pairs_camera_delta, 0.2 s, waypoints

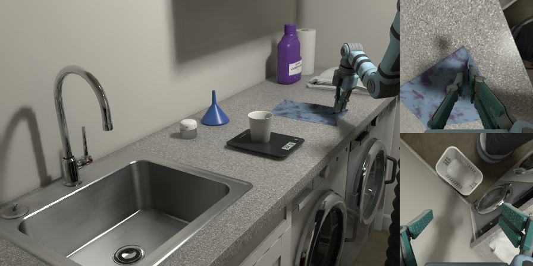R 1117 -350 1739, 5 93 36, -99 10 -12, 120. L 544 -104 1690, -3 84 54, 42 50 -76, 11. Camera 580, -5 -93 -36

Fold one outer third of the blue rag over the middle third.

R: position x=+0 y=+0 z=+0 grip=+1 | L: position x=+0 y=-4 z=-1 rotation rx=-0.1 ry=-0.1 rz=-0.1 grip=+23
